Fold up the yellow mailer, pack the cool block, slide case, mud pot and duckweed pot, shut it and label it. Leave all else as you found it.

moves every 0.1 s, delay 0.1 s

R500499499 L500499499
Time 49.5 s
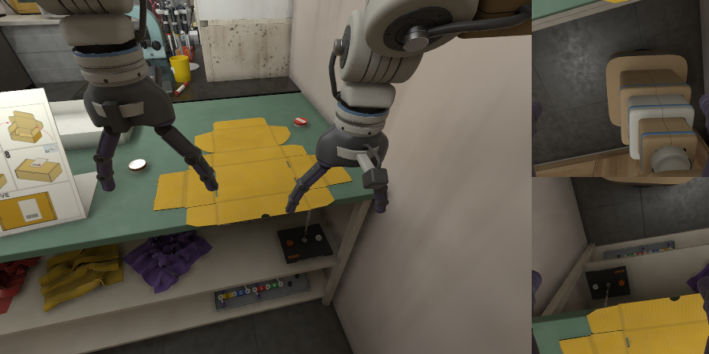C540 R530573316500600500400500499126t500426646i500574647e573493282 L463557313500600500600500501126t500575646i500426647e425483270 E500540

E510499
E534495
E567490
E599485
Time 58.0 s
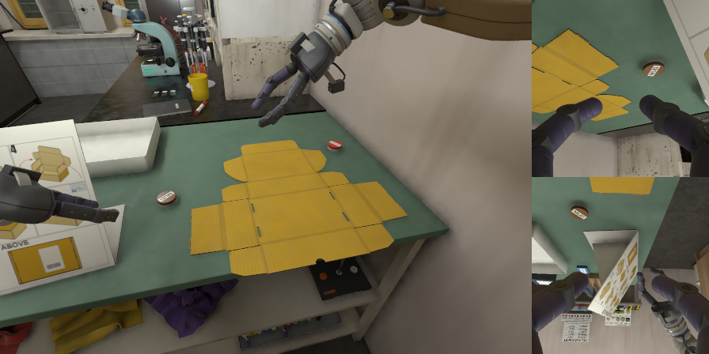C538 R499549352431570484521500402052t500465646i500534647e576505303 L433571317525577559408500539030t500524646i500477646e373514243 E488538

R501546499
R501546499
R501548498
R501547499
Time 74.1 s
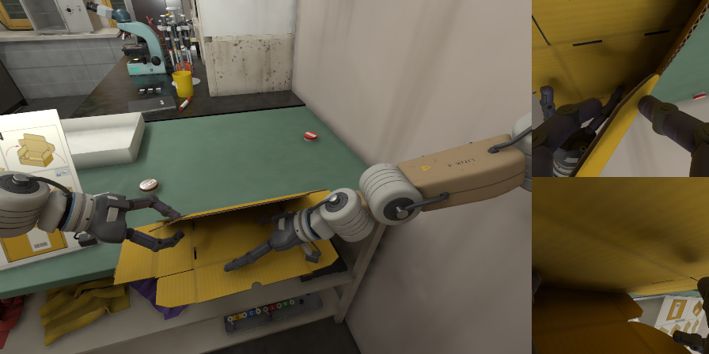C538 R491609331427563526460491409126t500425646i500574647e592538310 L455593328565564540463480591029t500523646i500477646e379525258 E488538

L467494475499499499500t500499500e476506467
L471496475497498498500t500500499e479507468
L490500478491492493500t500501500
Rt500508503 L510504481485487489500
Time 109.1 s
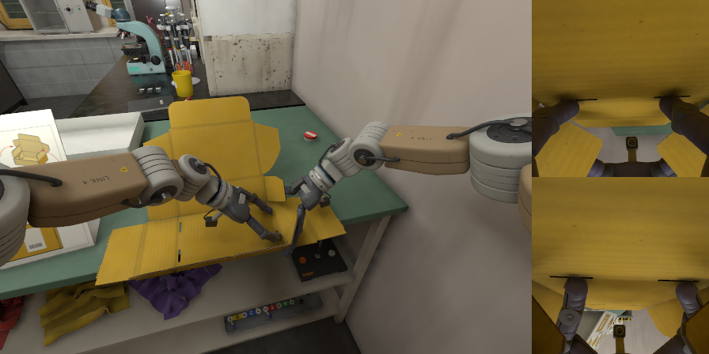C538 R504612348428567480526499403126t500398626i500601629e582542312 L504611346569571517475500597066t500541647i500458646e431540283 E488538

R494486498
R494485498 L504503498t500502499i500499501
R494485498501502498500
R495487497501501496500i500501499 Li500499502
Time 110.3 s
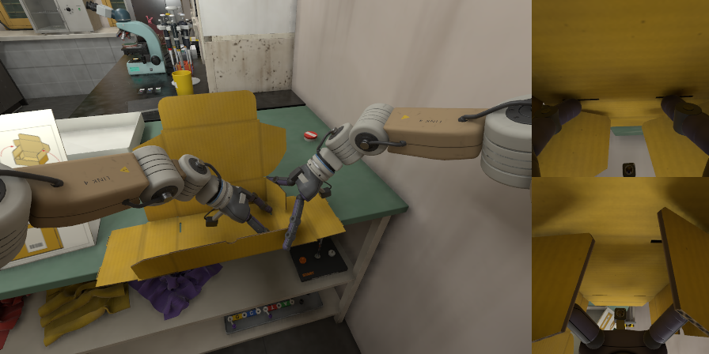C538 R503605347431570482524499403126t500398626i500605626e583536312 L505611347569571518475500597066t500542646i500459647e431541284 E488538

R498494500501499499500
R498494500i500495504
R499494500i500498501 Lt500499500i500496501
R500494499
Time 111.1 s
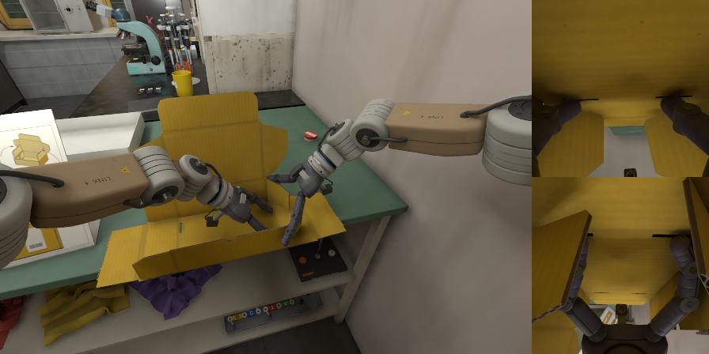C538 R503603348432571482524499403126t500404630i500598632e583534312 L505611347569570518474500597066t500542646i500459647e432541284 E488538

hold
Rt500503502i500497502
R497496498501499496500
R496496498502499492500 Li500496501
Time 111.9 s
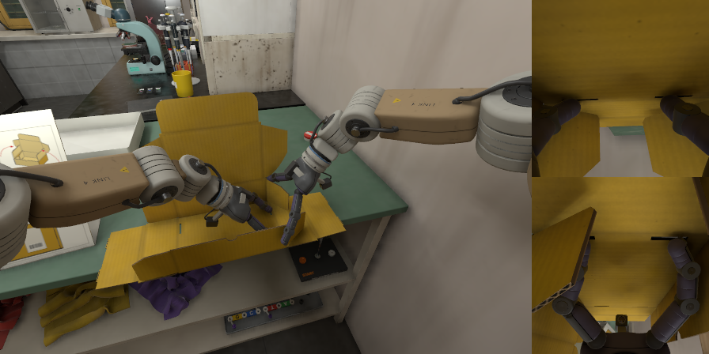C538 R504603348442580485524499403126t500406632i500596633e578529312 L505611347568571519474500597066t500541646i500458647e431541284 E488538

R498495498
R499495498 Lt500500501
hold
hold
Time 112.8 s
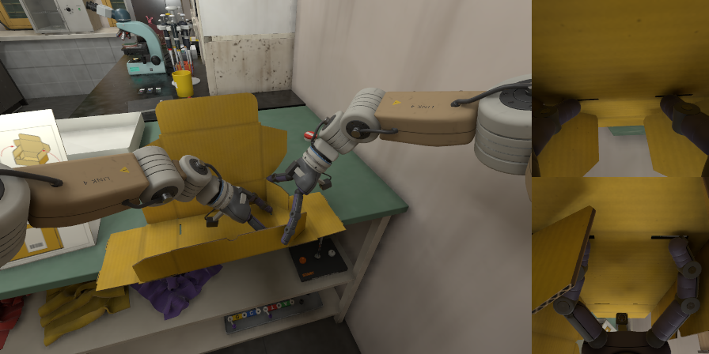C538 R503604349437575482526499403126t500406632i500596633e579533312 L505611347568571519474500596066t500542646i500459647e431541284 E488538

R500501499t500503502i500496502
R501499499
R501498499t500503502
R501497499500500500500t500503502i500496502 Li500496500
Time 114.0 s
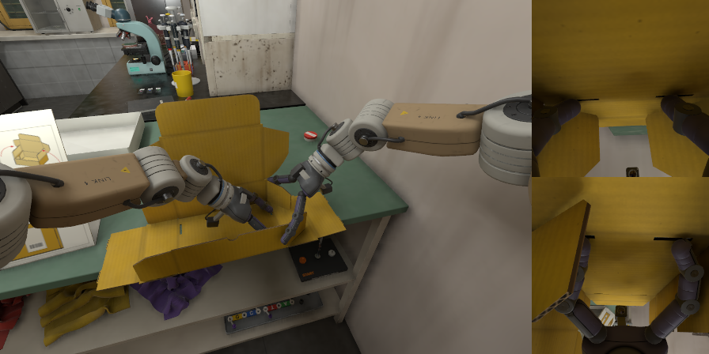C538 R504604349432571481526500404126t500411635i500590636e581535312 L505611347568570519474500596066t500542646i500459647e431541284 E488538

L501501498
L500500500
L500498501t500500501
L499495500
R499498498i500498502 L493487497t500502501i500499500
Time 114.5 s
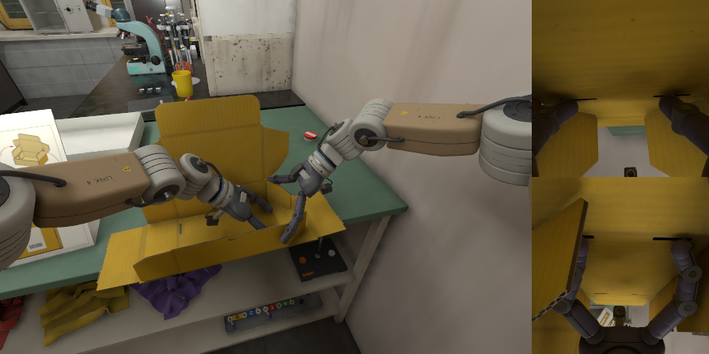C538 R504604348432571481527500404126t500411635i500589636e581535312 L505610348568571519474500597069t500541647i500456647e432540283 E488538

L485480494500500501500i500502500
Rt500501501 L475478491499498503500t500500499i500503500
R500499498500500500500t500502502i500497502 L468480489497497506500
L461482487496495509500
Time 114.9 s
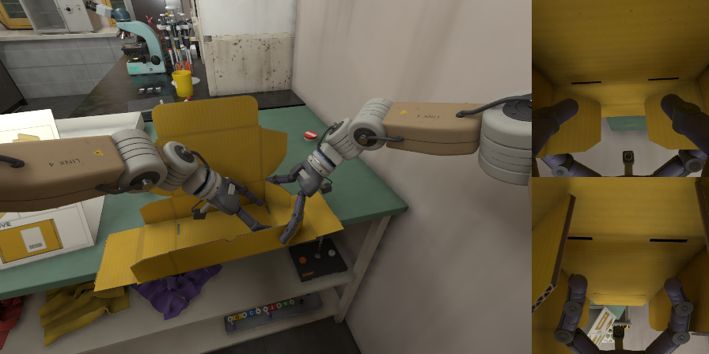C538 R504604348432571481527499404126t500411636i500589637e581534312 L497603345565573520472500596068t500542646i500457647e425534283 E488538

Rt500504502i500495502 L458484486496494512500
Rt500504503i500494503 L456484486495494513500
Rt500505503i500494503 L456485487494494513500e491470488
Ri500494504 L456487487495495512500
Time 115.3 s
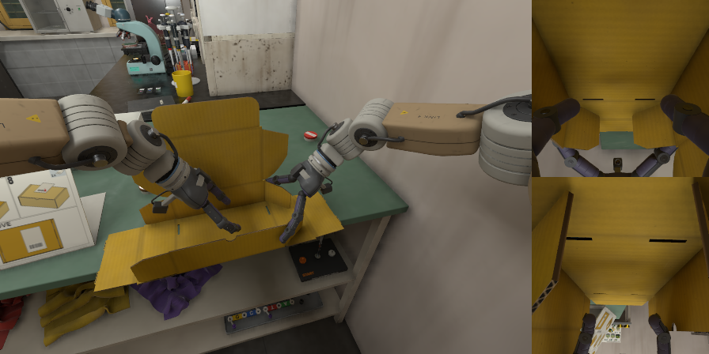C538 R504604348432571481527500404126t500413638i500586638e581535312 L477596339548585520462500593067t500542646i500458647e415517277 E488538

Rt500505503i500493504 L455488487495496513500
R499499498t500502501i500496502 L454492486495499513500e495487493
Rt500501501i500498501 L455495486495502513500e496494496
Ri500501500 L455499487495505513500e498498498
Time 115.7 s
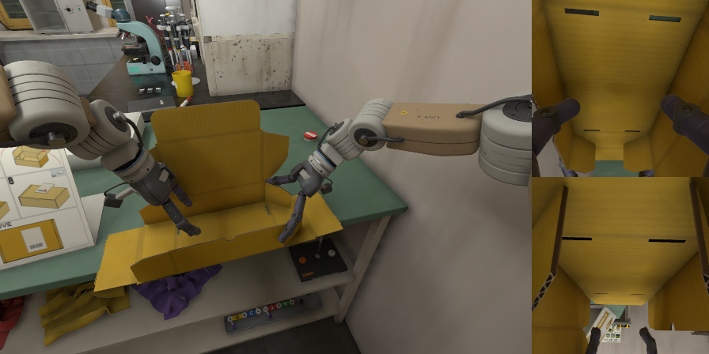C538 R504604349432571481527500404126t500415639i500584639e581535312 L459593335534593516460499592067t500542646i500458647e412510273 E488538

Rt500499500i500502500 L455501487495507513500e501498499
Ri500502500 L454501487495508513500e501501501
Rt500499500i500501500 L458501488495507511500e500504502
L473501491496505507500e503504503
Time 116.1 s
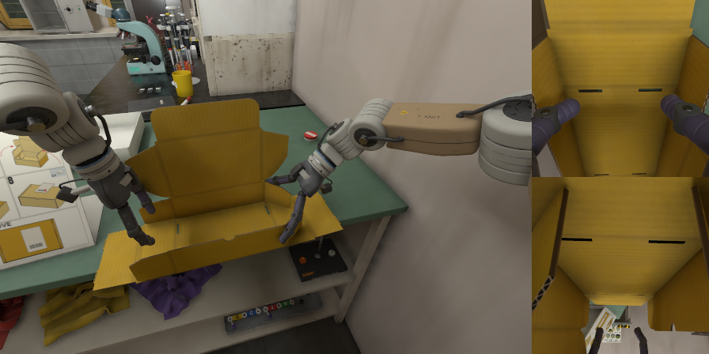C538 R504604348432571481527500404126t500413638i500588638e581535312 L440594329518598507469499595067t500542646i500458647e409509272 E488538

L490500495e505503503
Rt500500499
L500499499500500501500
hold
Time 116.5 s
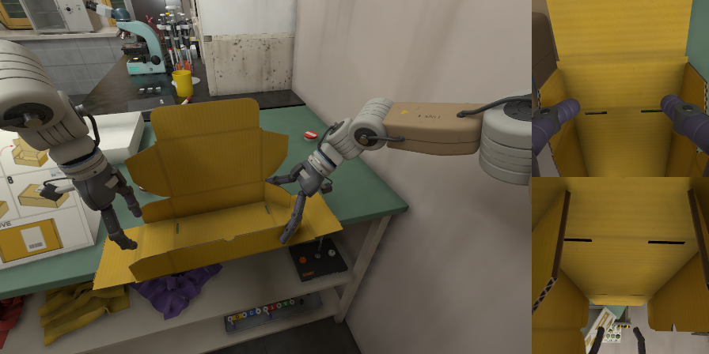C538 R504604348432571481527500404126t500412637i500588638e581534312 L435594328514599504472500596067t500542646i500458647e409509272 E488538

hold
hold
Ri500500499
Lt500503501i500497500
Lt500519500i500482500
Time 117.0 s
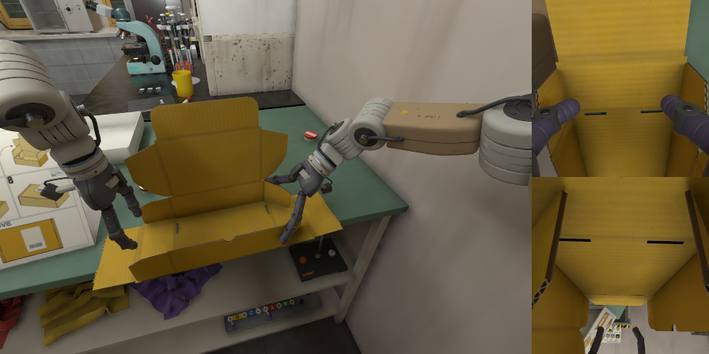C538 R504604348432571481527499404126t500411636i500588637e581534312 L435594328513599504472500596067t500542646i500458647e409509272 E488538

Ri500500501 Lt500541494i500459494
Rt500500501i500499501 Lt500550484i500451487
Lt500539482i500456481
Lt500522485
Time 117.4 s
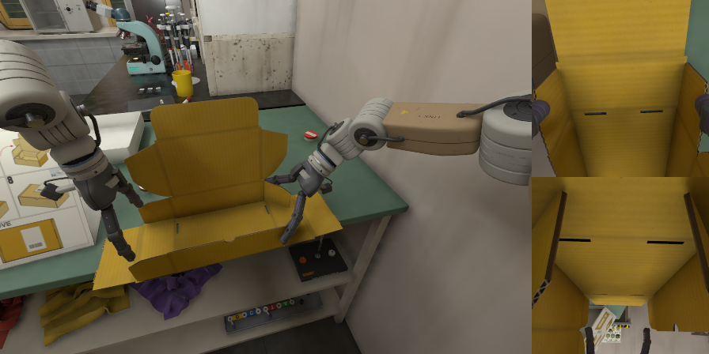C538 R504604348432571481527500404126t500411636i500590637e581534312 L435594328513599504472500596126t500579642i500424644e409509272 E488538

Lt500510492
hold
Rt500501500
L501504499
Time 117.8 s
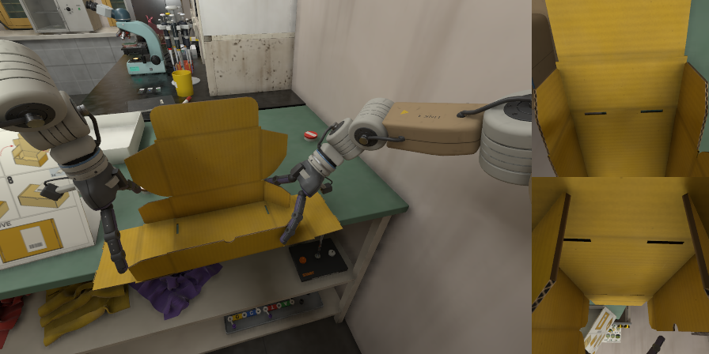C538 R504603348432571481527500404126t500410637i500589637e582534312 L435594328513599504472500596126t500602627i500398629e409509272 E488538

L502513499501500499500
L503520500501500498500
L503522501501500497500
L503522501
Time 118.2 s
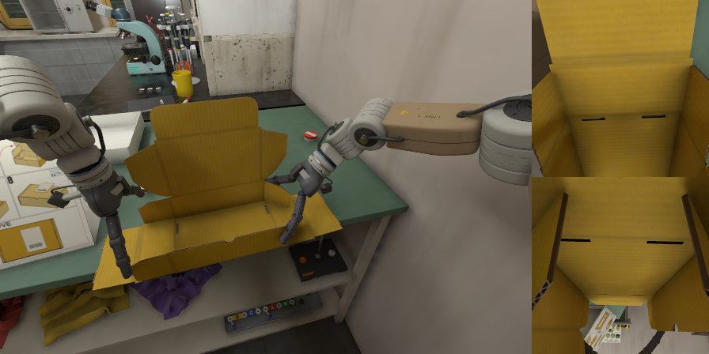C538 R504604348432571481527500404126t500411636i500589637e581534312 L436599328515599505472500596126t500602626i500398629e408512273 E488538

L503521500501499498500
L503516500
L501507499501500499500
Lt500499500
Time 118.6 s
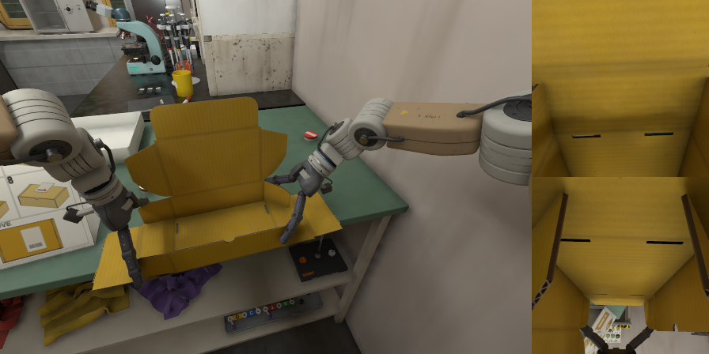C538 R504604348432571481527500404126t500411636i500589637e582534312 L437609329518598505472500596126t500602626i500398628e407519275 E488538

hold
L501500499
L501499499t500496503i500507506
L501497498
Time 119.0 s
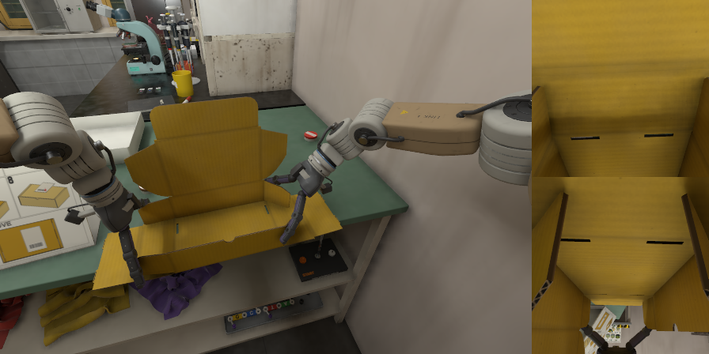C538 R504604348432571481527499404126t500411636i500589637e581535312 L437609330518598506472499596126t500601627i500398628e406519275 E488538

L501495498i500508506
L501495499t500498502
L501495499t500497503i500505503
L501494498t500497503i500504502
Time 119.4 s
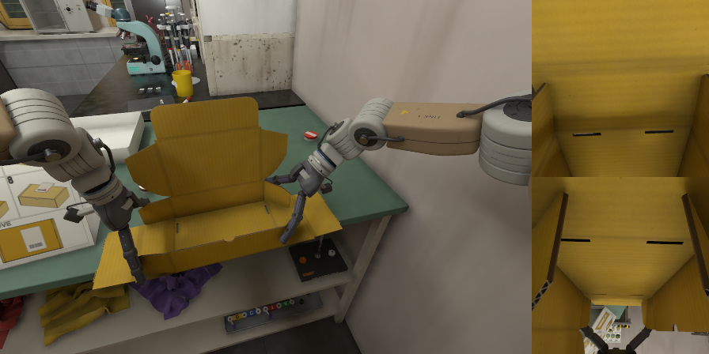C538 R504604348432571481527499404126t500411636i500589637e581534312 L437607329518598506472499596126t500597629i500405634e406518275 E488538

L501495498t500497502i500504502
Lt500497502i500504502
L500498499t500497502
L500498499t500493505i500507503
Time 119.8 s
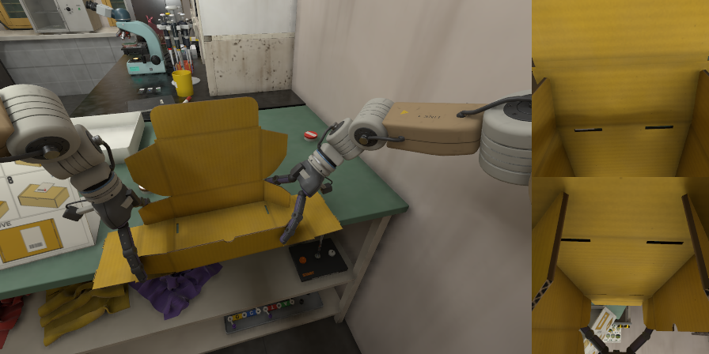C538 R504604348432571481527500404126t500411636i500589637e582534312 L438606329518598506472499596126t500594632i500409636e407517274 E488538

hold
Li500506503
hold
hold
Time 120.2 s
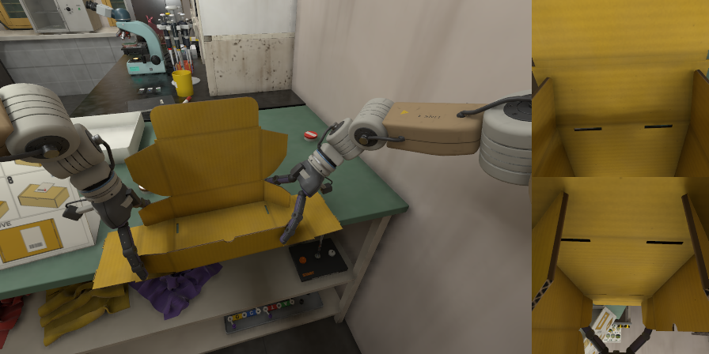C538 R504604348432571481527499404126t500411636i500589637e582534312 L438606329518598506472499596126t500589636i500415639e407517274 E488538

Li500503501
Lt500498501
L502501499i500503501
L502502499t500499501
hold
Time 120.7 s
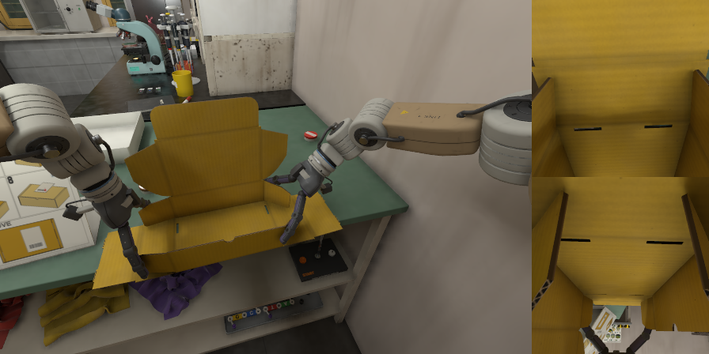C538 R504604348432571481527499404126t500411636i500589637e581534312 L438606330518598506472499596126t500588637i500417639e407517274 E488538

hold
hold
L501498498
L501496498
hold
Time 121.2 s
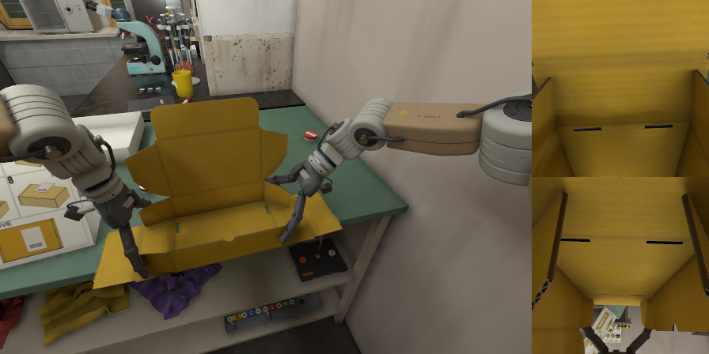C538 R504604348432571481527499404126t500411636i500589637e582534312 L438606329518598506472499596126t500588637i500417639e407517274 E488538

Li500502502
hold
hold
Lt500499501i500503501
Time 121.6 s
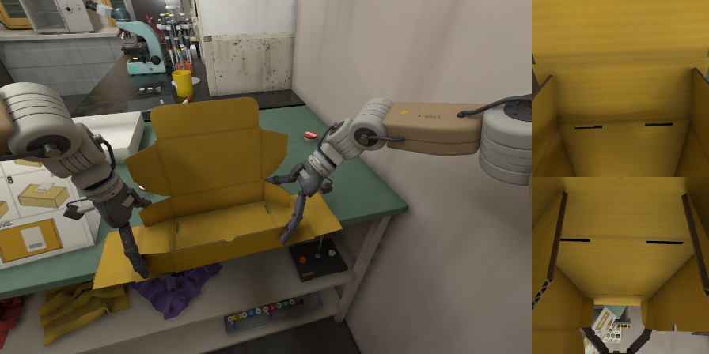C538 R504604348432571481527500404126t500411636i500589637e582534312 L438606329518598506472499596126t500588637i500417640e407517274 E488538

Lt500498502i500503502
L500497499
L500495499
L500495498t500497501i500504502
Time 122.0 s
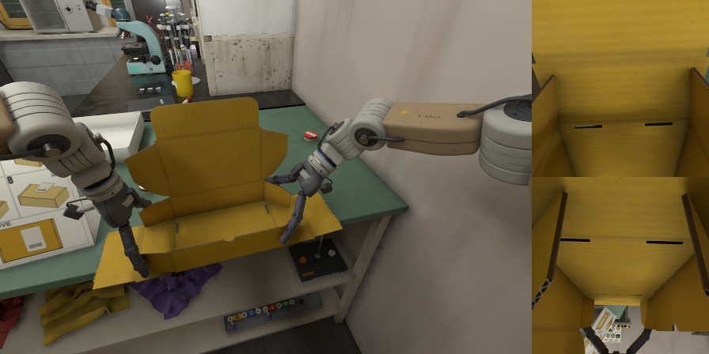C538 R504604348432571481527499404126t500411636i500589637e582534312 L438605329518598506472499596126t500587638i500419641e407517274 E488538

Lt500497502i500505503
hold
hold
Lt500496502i500505502
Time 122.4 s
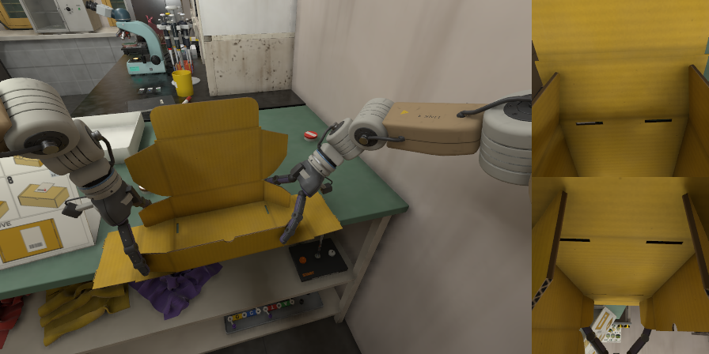C538 R504604348432571481527499404126t500411636i500589637e582534312 L438604329518598506472499596126t500584640i500422643e407516274 E488538

Lt500496502i500505502
L500498499t500496502
L499497498t500491505i500510505
L499497498i500510505
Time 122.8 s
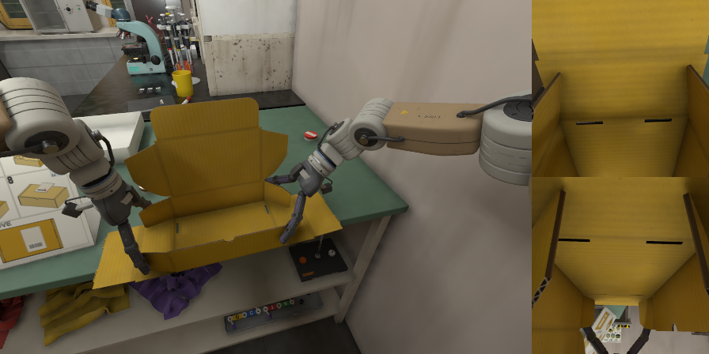C538 R504604348432571481527499404126t500411636i500589637e581534312 L438604329518598506472499596126t500582641i500424644e407516274 E488538

Lt500492504i500510504
Rt500499500i500501500 Lt500494503i500508503
Rt500500501i500499500 Lt500494503i500509503
Rt500499500i500500499 Lt500494503i500509503
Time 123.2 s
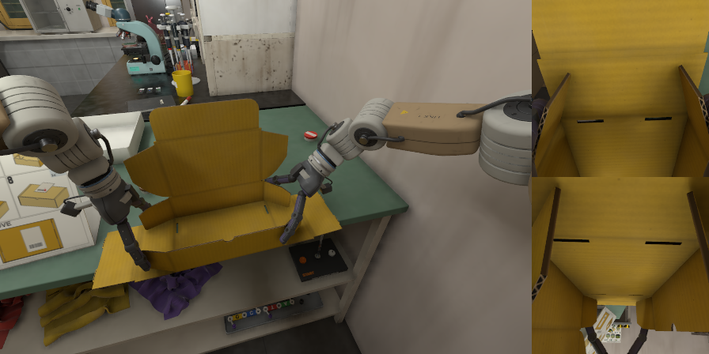C538 R504604348432571481527499404126t500411637i500589637e581534312 L438604329518598506472500596124t500574646i500433648e407516274 E488538

Rt500501501i500499501 Lt500492502i500511502
Lt500492502i500510502
Lt500493501i500510501
Rt500501500 Lt500493501i500511501
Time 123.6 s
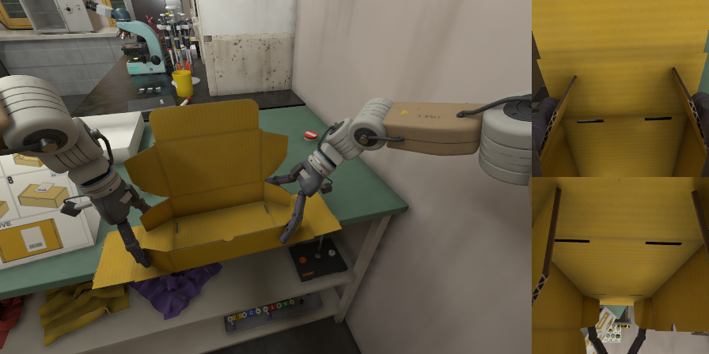C538 R504603348432571481527500404126t500411637i500589637e581534312 L438604329518598506472499596107t500566648i500442651e407516274 E488538

L502502499t500492500i500512500
L506506500t500490500i500513500
L508508501t500489500i500513499
L509507501t500488499i500513498
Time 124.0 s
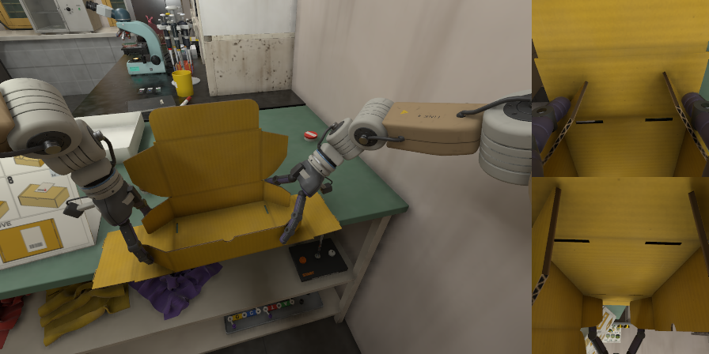C538 R504603348432571481527499404126t500411637i500589638e581534312 L439605330518598506472499596091t500559648i500451651e408517275 E488538

L509505501t500487498i500514497
L508504500t500484497i500515496
L508503500t500476495i500522493
L508502501t500476495i500524492
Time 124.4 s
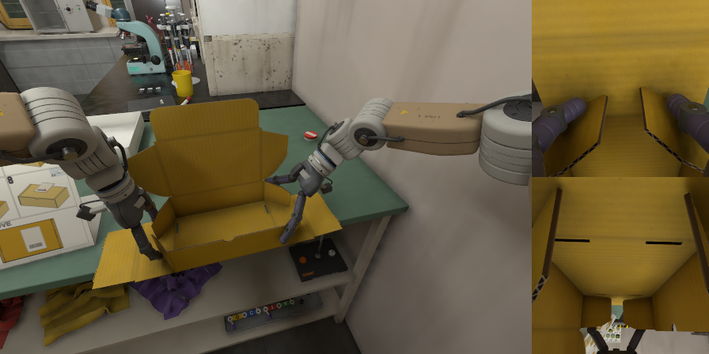C538 R504604348432571481527499404126t500411637i500589638e581534312 L443608331518598506472500596063t500545647i500465648e410519276 E488538

L507500501t500478495i500523492
L505499500t500489498i500513496
L505498500t500501502i500498502
L506498500t500512504i500484506
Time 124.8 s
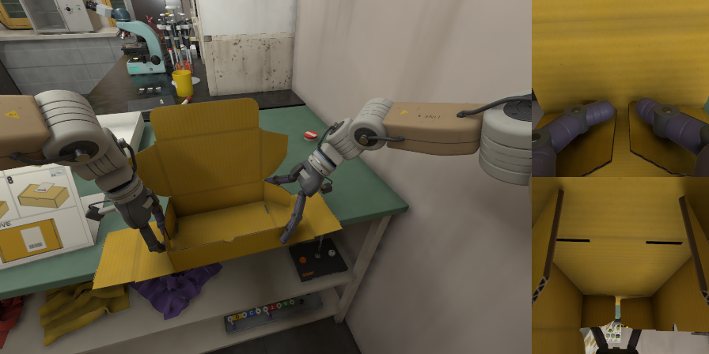C538 R504603348432571481527499404126t500411637i500589637e581534312 L446609331518598506472500596014t500519642i500489640e413520277 E488538

L505499500t500515504i500479506
L504499500t500511502
L503499499
L502499499
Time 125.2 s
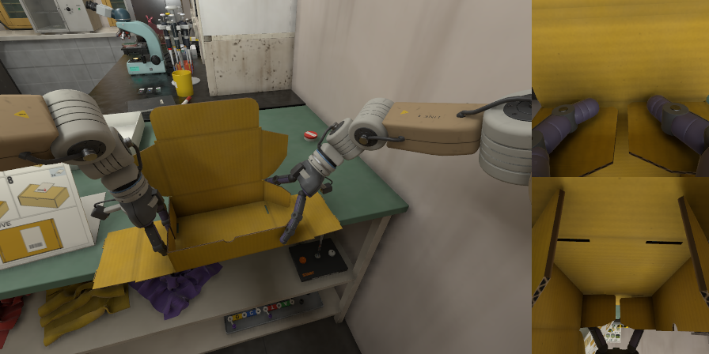C538 R504604348432571481527499404126t500411637i500589637e581534312 L448609332518598506472499596044t500532646i500471646e415520278 E488538

Lt500502500i500496500
Lt500503500i500496500
Li500496500
Lt500503500i500496500
hold
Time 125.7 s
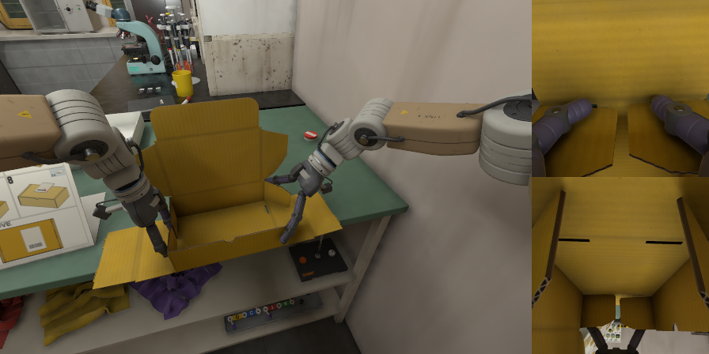C538 R504604348432571481527499404126t500411637i500589637e581534312 L448609332518598506472499596050t500535646i500467646e415520278 E488538

R499499498t500504502i500493503
R497499498t500506503i500491504
R496498498
R496498497t500506504i500493504 Li500497500
Rt500506504i500492504
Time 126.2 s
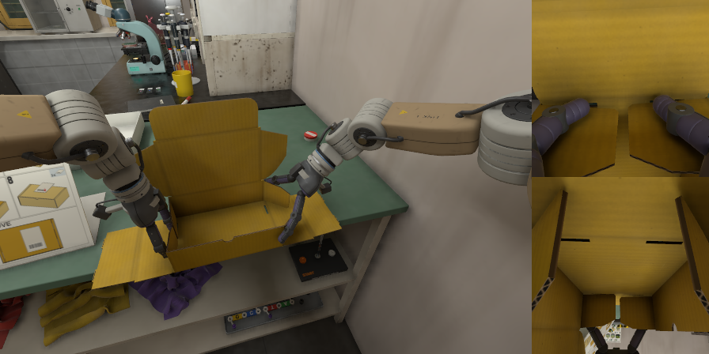C538 R503603348432571481527499404126t500413638i500586639e581534312 L448609332518598506472499596052t500535646i500466646e415520278 E488538

Rt500507504i500491505
Rt500508504i500490505
Rt500509504i500489505
Rt500509504i500488505
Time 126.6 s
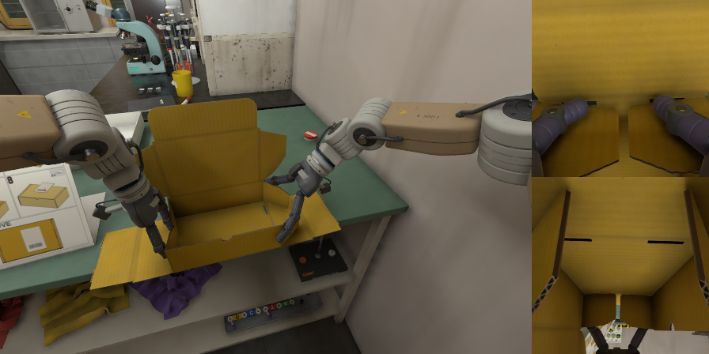C538 R503603348432571481526500404126t500415639i500583640e581534312 L448609332518598506472499596053t500535645i500465646e415520278 E488538

Rt500510505i500487506 Lt500502501
Rt500510505i500486506
Rt500511505i500485506 L495493499500500499500t500485499i500517499
Rt500513506i500483507 L485484500t500479497i500526496
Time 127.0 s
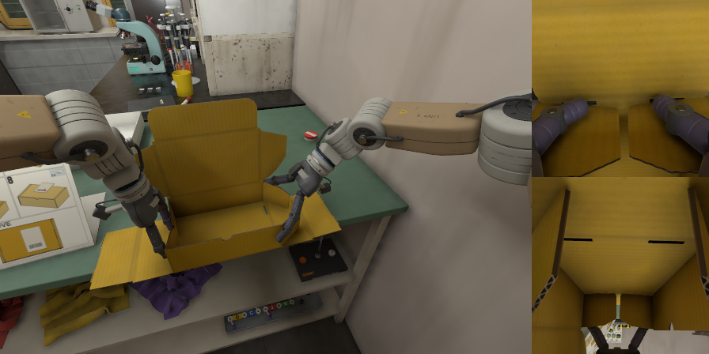C538 R503603348432571481527500404126t500416640i500582641e581534312 L447608332519598506472500596050t500533646i500467646e414520278 E488538

Rt500514506i500481507 L479481507500501499500t500474494i500533491
Rt500515506i500479507 L480485518t500483494i500525491
Ri500478508 L486491519t500508503i500490504
Rt500516507i500477508 L495495509t500516505
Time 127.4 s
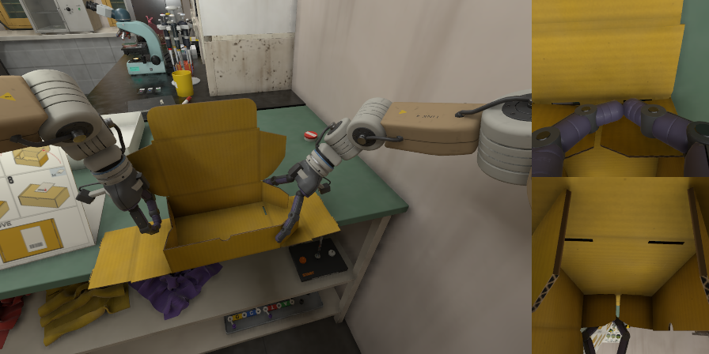C538 R503603348432571481526500403126t500416640i500582641e581534312 L440602339520598505473500596000t500511642i500495640e417519278 E488538

L499497501t500517506
Lt500511503
R500498498500500500500 L500499498
hold
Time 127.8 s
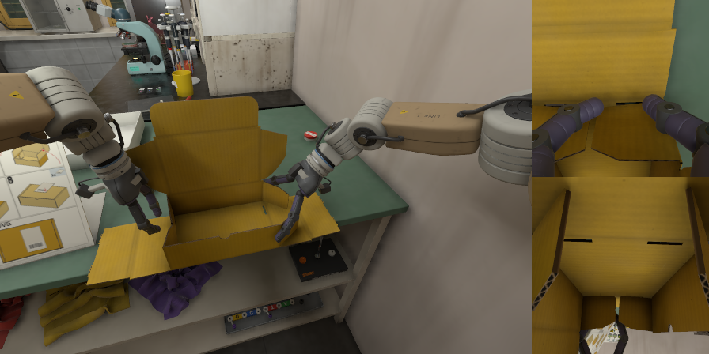C538 R503603348432571482525499403126t500416640i500581641e582534312 L440602339520598506473500596034t500529648i500478647e417519278 E488538

Lt500501500
Lt500499499
Lt500497499
Lt500497499
L497497505t500497499
L494494515499500499500t500497499
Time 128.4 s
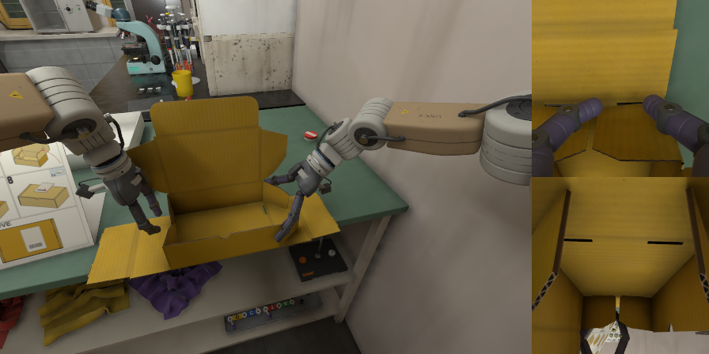C538 R503603348432571482525499403126t500416640i500581641e582534312 L439601340520598506473500596032t500526647i500477647e419520279 E488538

L498495498
Rt500517507i500479507 L505496468t500498500e469493491
L502496454499495496500e446495483
L495496457496488490500t500499500e444503479
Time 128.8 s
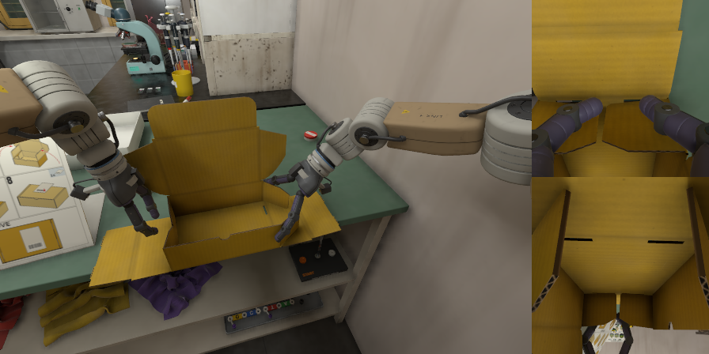C538 R503603348432571482525499403126t500416640i500581641e582534311 L440600334521598505471501596030t500524646i500477647e414519277 E488538

R499499499 L490498466494482484500
L486499474492478480500
L483500477491476479500
L483500478491475478500t500501500
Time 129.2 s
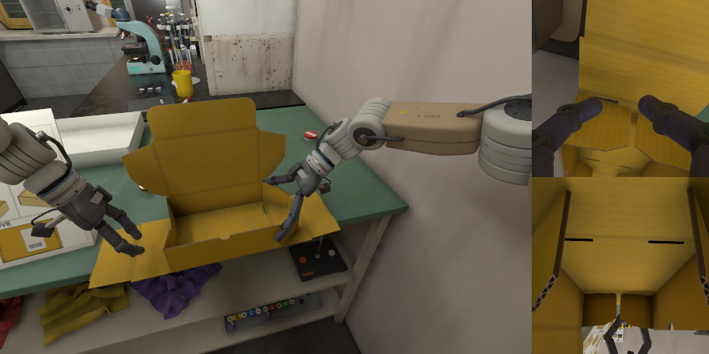C538 R503603348432571482526500403126t500416640i500582641e582534312 L436599322543590507448519583029t500523646i500477647e390523267 E488538

L484500479492475478500
L484500479492475478500
L484500478492475478500
L485500478492475478500
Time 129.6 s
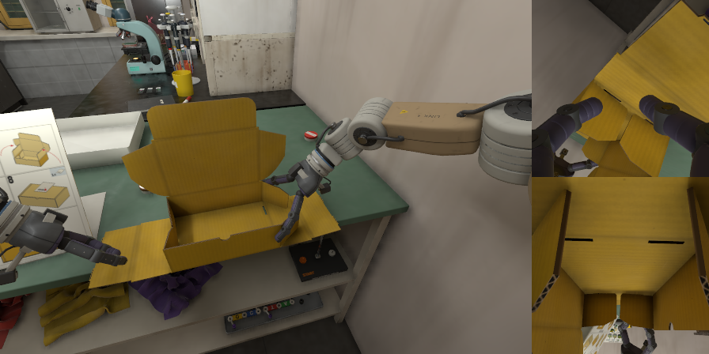C538 R503603348432571482526500403126t500416640i500582641e582534312 L428600312567572520431550552030t500524646i500477647e368539244 E488538

L485500479493476478500
L486500479493476479500
L486501479492476479500
L488502481493476479500
